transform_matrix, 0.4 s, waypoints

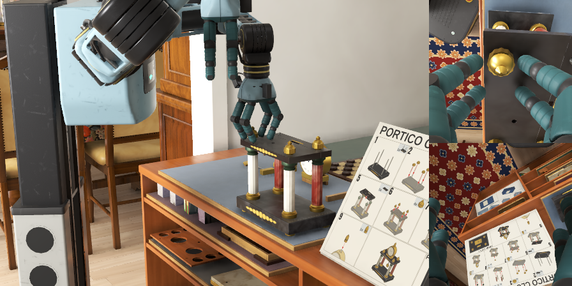R 268 -232 424, 0 0 -100, 0 100 0, 112, tips 19 -66 131, 19 66 131, -19 66 131, -19 -66 131. L 345 148 209, 0 0 -100, 84 54 0, 32, tips 18 24 131, 19 -24 131, -19 -24 131, -19 24 131. Base. Camera 276 -1463 603, -2 97 -25, 100 1 -2
right matrix: -1.000 0.000 -0.002 0.268 0.000 1.000 0.000 -0.232 0.002 0.000 -1.000 0.424; gripper: 0.112; thumb: 0.019 -0.066 0.131; index: 0.019 0.066 0.131; middle: -0.019 0.066 0.131; ring: -0.019 -0.066 0.131
left matrix: -0.538 0.843 -0.001 0.345 0.843 0.538 0.000 0.148 0.001 -0.001 -1.000 0.209; gripper: 0.032; thumb: 0.018 0.024 0.131; index: 0.019 -0.024 0.131; middle: -0.019 -0.024 0.131; ring: -0.019 0.024 0.131
base: 0.000 0.000 0.000

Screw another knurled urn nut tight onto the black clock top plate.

right matrix: -1.000 0.000 -0.002 0.269 0.000 1.000 0.000 -0.231 0.002 0.000 -1.000 0.424
left matrix: -0.997 0.082 0.004 0.354 0.082 0.997 0.005 0.162 -0.004 0.006 -1.000 0.210; index: 0.019 -0.025 0.131; middle: -0.019 -0.023 0.131
